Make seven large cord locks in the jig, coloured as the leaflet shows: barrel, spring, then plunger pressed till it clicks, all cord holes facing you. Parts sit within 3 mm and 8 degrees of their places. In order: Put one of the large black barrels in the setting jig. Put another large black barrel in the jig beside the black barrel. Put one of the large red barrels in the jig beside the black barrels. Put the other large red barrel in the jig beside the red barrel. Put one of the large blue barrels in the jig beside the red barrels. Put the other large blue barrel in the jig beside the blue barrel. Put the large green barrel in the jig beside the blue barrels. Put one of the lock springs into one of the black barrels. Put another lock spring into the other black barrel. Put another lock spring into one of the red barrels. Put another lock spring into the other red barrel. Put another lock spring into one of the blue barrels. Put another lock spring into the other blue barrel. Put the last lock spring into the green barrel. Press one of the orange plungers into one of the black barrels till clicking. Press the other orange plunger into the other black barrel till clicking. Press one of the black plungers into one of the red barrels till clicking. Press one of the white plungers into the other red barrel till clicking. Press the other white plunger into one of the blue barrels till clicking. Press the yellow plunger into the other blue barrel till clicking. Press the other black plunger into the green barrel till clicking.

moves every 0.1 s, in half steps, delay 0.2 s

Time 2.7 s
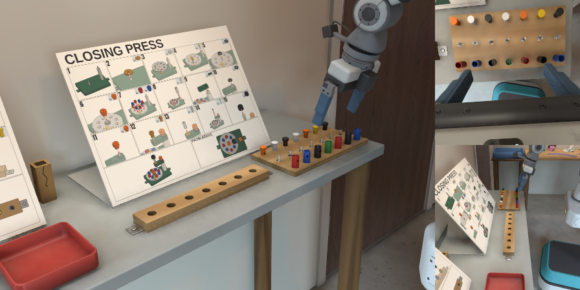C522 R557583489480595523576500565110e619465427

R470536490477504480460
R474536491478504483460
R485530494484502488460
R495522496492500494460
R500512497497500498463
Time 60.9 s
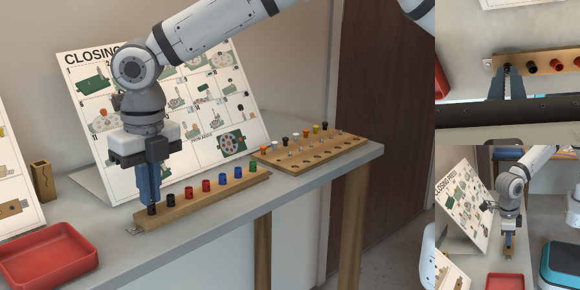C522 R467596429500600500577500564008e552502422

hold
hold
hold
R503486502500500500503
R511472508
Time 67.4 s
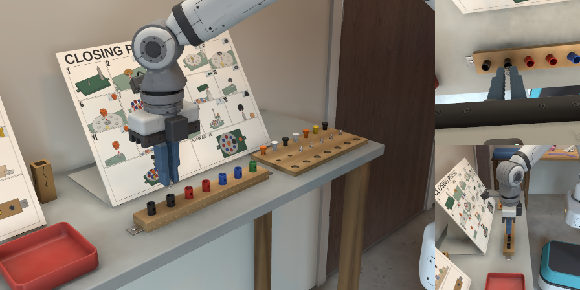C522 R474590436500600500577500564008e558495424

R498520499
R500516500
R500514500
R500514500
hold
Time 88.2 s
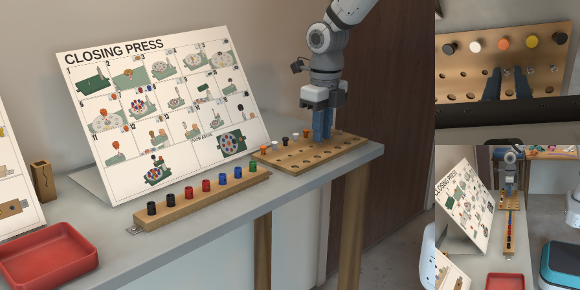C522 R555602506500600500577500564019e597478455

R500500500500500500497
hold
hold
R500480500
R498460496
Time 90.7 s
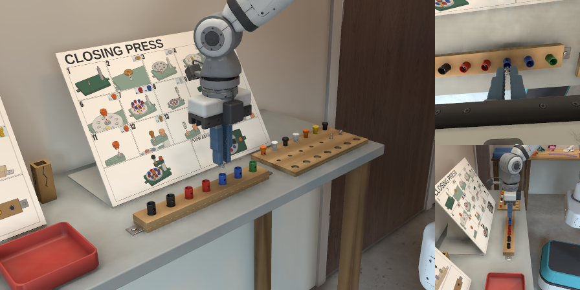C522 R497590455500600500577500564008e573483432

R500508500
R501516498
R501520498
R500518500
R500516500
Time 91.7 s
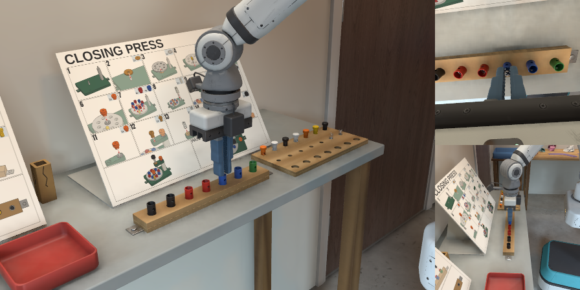C522 R497596455500600500577500564008e571485433

R500500500500500500508
hold
hold
hold
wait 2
R505484504500500500503
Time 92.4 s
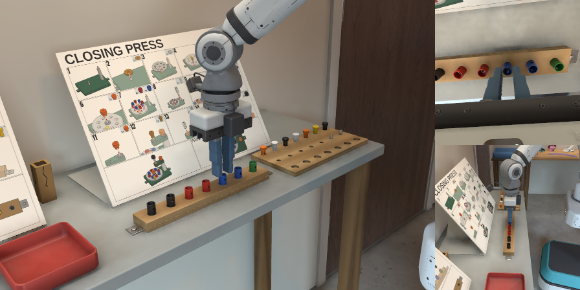C522 R497596455500600500577500564016e571485433

R513472510
R534474531
R556486552
R572494567
R581498571
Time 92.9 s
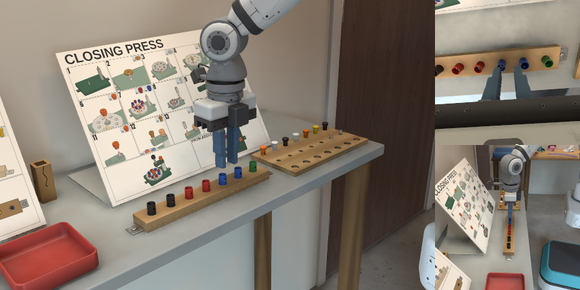C522 R501592458500600500577500564019e575482433

R582498574
R583498575
R583500575
R583500575
R583500575
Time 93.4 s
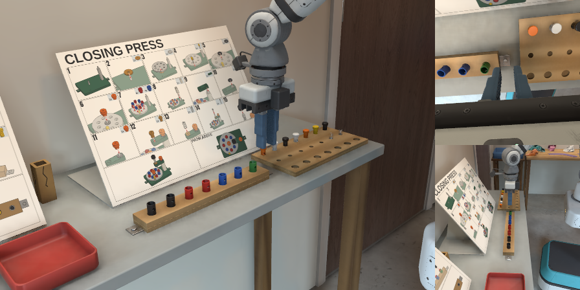C522 R523591477499600500577501564019e587477440

R583498575
R582500577
R582502574
R579506572
R572510564
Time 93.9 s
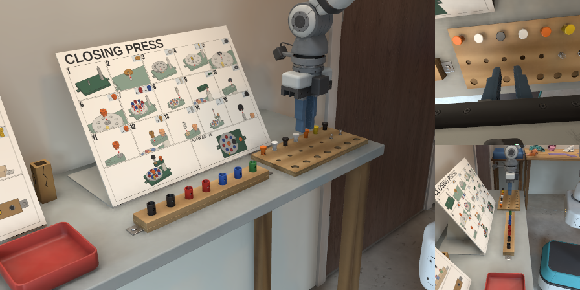C522 R545591497499600499577501564019e597475447

R551522546
R530530527
R512520514
R504506505
hold
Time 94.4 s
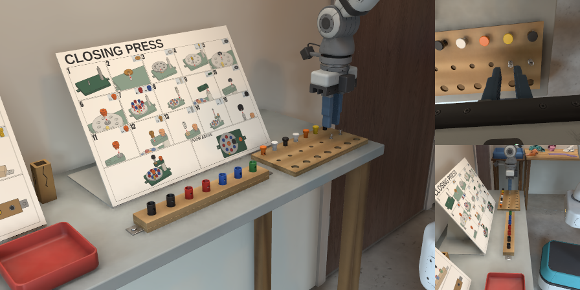C522 R561596511499600499577501564019e602476455

hold
R500514500
R498526499
R498526499
R501516498
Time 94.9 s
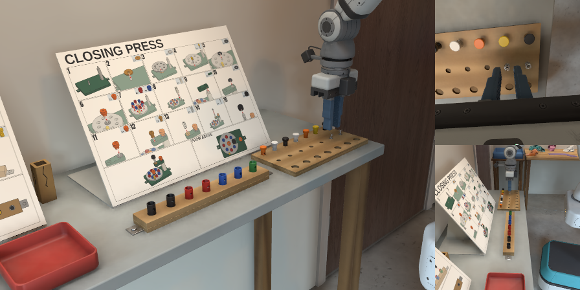C522 R562598512500600500577500564019e601477456

hold
hold
R500500500500500500489
hold
hold
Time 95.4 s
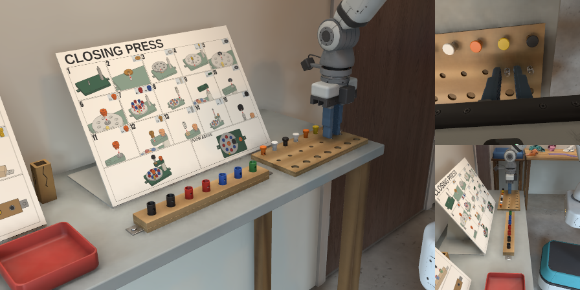C522 R562602512500600500577500564019e600478458

hold
hold
R500500500500500500497
hold
hold
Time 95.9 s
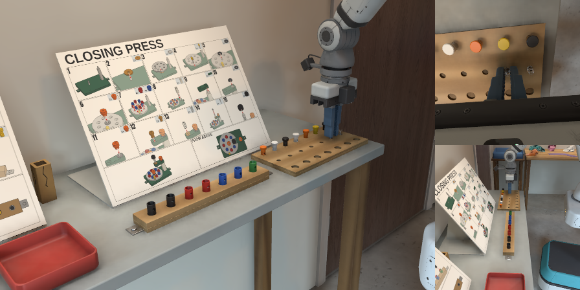C522 R562602512500600500577500564008e600478458

R500480500
R498460499
R490442490
R477434478
R453446457
R431468438
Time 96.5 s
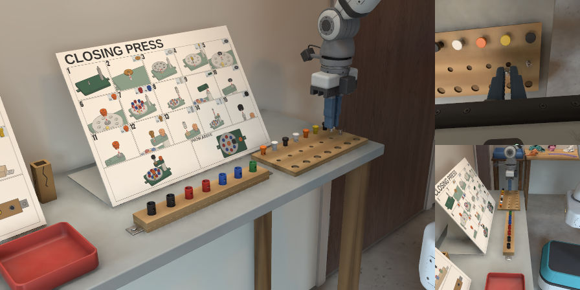C522 R561594511500600500577500564008e602476454

R421488428
R421496428
R421500428
R420500427
R420500427
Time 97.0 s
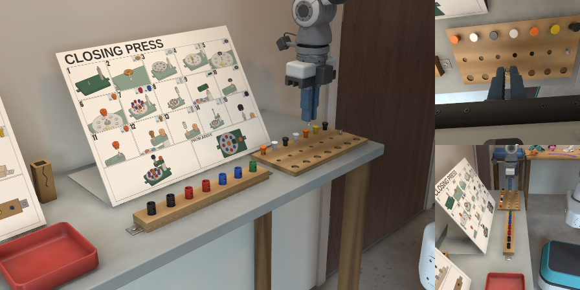C522 R541586493500600500577500564008e597474443

R420500427
R420500427
R421502428
R426504432
R431508438
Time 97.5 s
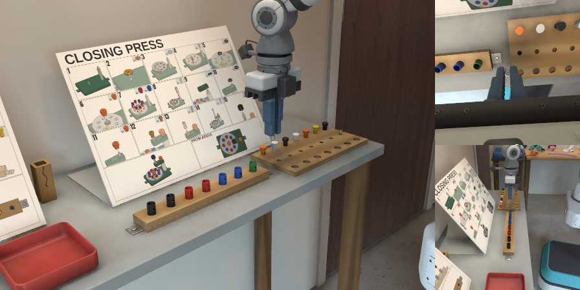C522 R521586476500600500577499564008e588476438

R448516453
R467522470
R485514486
hold
hold
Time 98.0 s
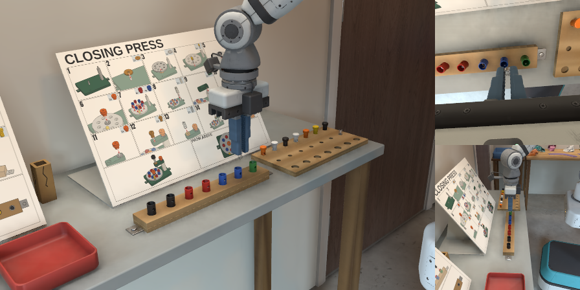C522 R506590462500600500577499564008e578480434

R500500500
R500502500
R501510498
R501516498
R501518498
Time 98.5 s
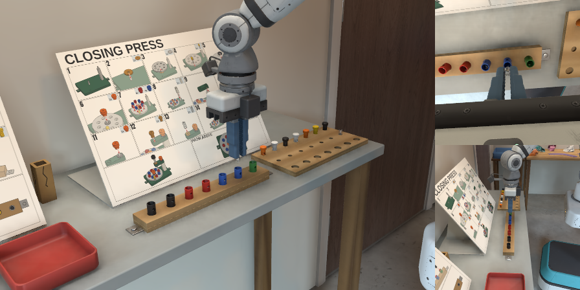C522 R505590461500600500577500564008e578481434

R501516498
R500516500
R500516500
hold
R500502500
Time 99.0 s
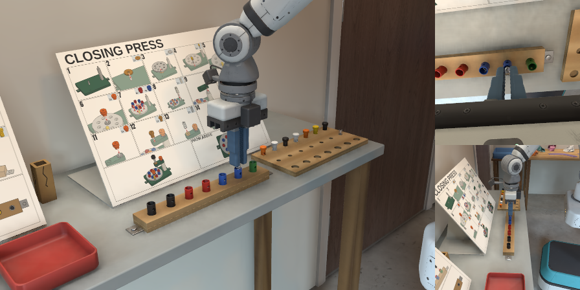C522 R505595461500600500577500564008e576482435

hold
hold
R500498500500500500508
hold
hold
R500500500
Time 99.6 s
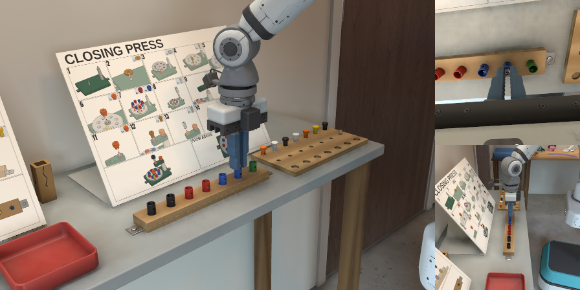C522 R505596461500600500577500564010e575482435

hold
hold
R505486504500500500503
R513474510
R533474530
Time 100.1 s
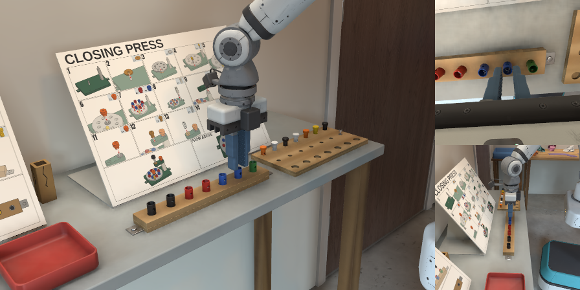C522 R505596461500600500577500564016e575482435

R556486552
R572494567
R579498572
R582498574
R583498575
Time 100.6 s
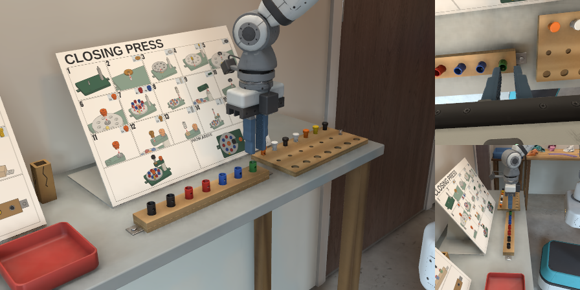C522 R516591471500600500577500564019e584478438

R583500575
R582500574
R582500574
R582500574
R582500574
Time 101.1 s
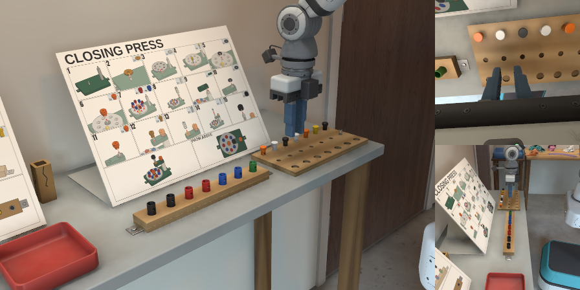C522 R539591491499600499577501564019e595475445

R582500574
R579506572
R569514565
R549524547
R530528527
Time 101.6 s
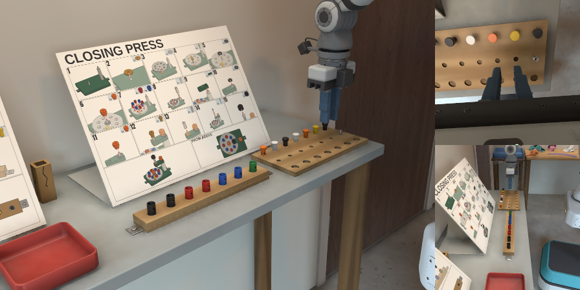C522 R561592511499600499577501564019e603475453

R514518511
R505506504
hold
R498500499
hold
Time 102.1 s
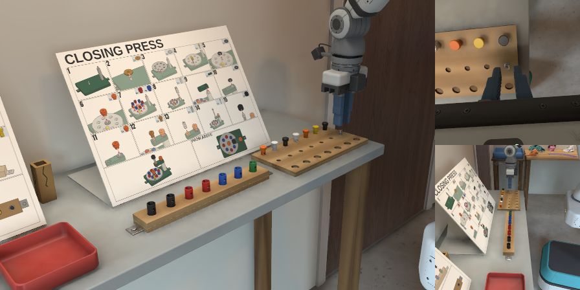C522 R569597518499600499577501564019e605477458

hold
R498514499
R498526499
R497526500
R500516500
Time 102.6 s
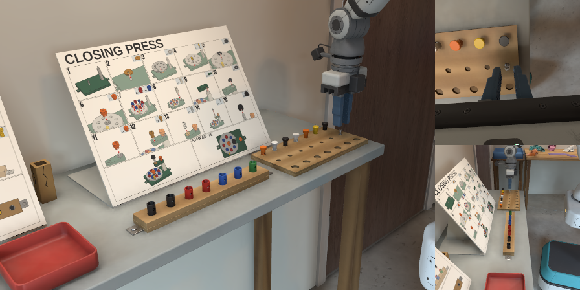C522 R569598517500600500577500564019e604477459

hold
hold
R500500500500500500489
hold
hold
hold
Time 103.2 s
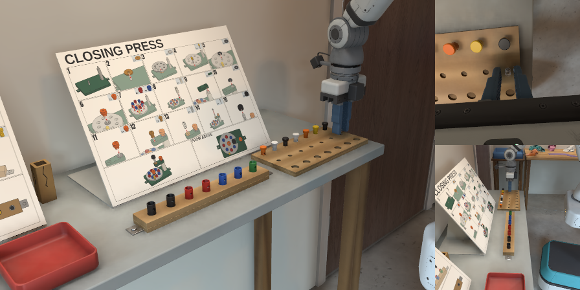C522 R568602517500600500577500564019e603479461

hold
R500500500500500500497
hold
hold
R500480500
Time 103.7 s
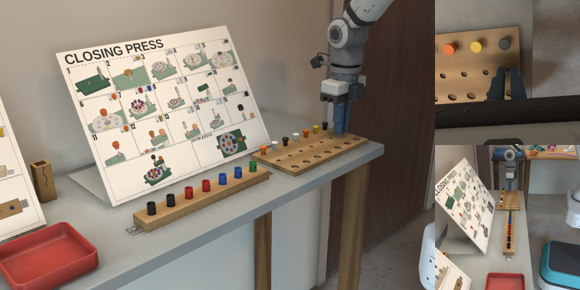C522 R568602517500600500577500564008e603479461

R498460499
R490442490
R476434479
R454446458
R436468439
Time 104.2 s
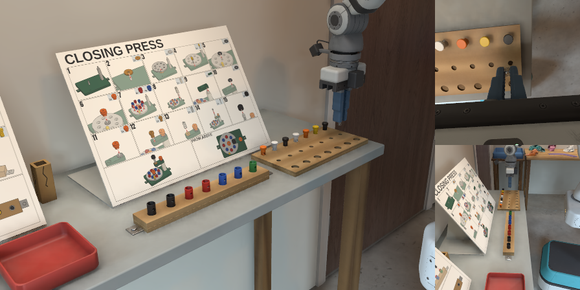C522 R567593516500600500577500564008e605476457

R425486431
R421496428
R421500428
R421500428
R421500428
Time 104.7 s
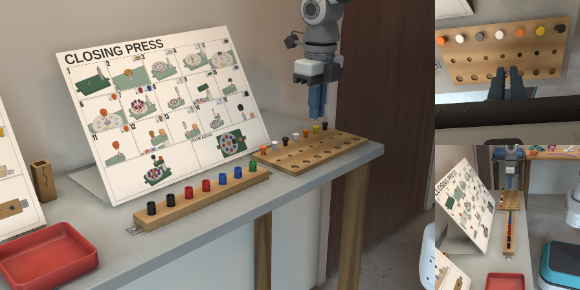C522 R548586499500600500577500564008e601473446

R421500428
R421500428
R421502428
R425504431
R433508437
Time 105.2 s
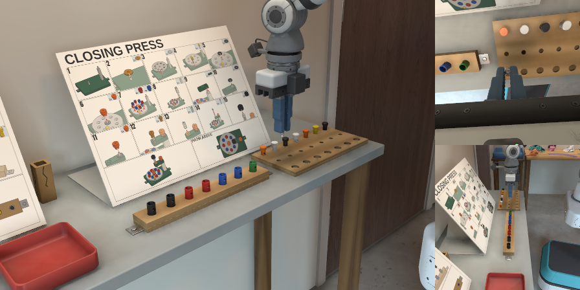C522 R525586478500600500577499564008e590475439

R449516454
R469522471
R485516486
hold
hold
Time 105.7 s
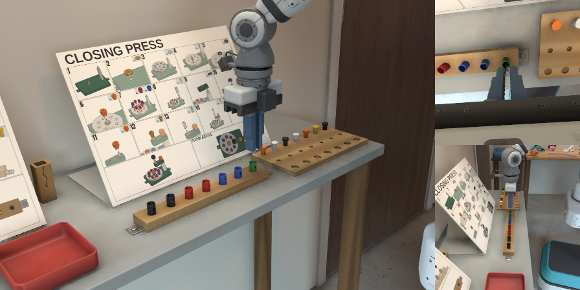C522 R513590467500600500577500564008e583478436

hold
R500508500
R500518497
R500520497
R501518498
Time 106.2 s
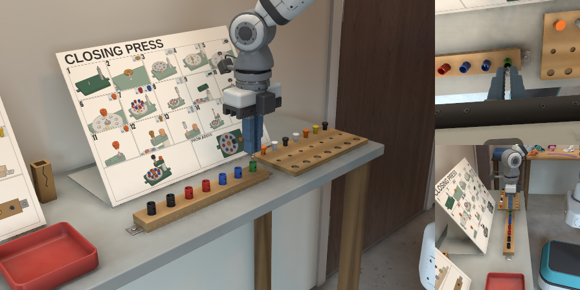C522 R513592467500600500577500564008e582479437

R500516500
R500514500
hold
hold
R500500500
